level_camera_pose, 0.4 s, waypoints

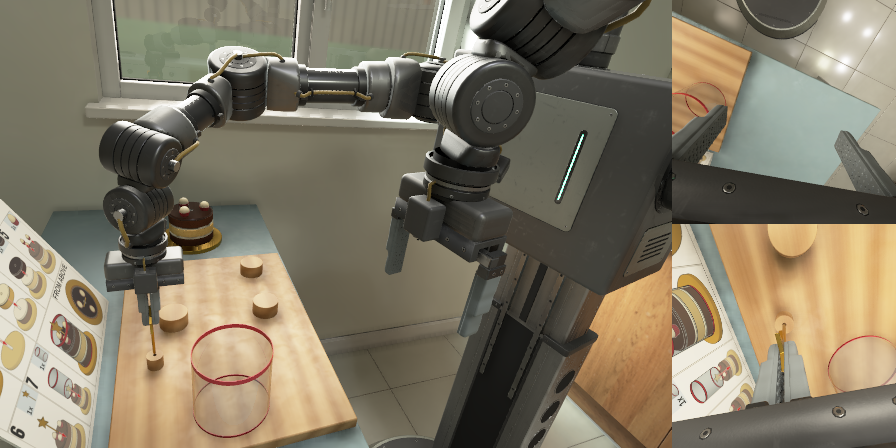R -258 481 560, 0 100 0, 93 0 36, 3. L 134 253 380, 0 100 0, 53 0 -85, 110. Base. Camera 615, 5 43 90, 99 -12 0
R435620390500600500593500536003 L534563345500600500553500415110 B500500500

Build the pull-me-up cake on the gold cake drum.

R435598394500600500594500533000
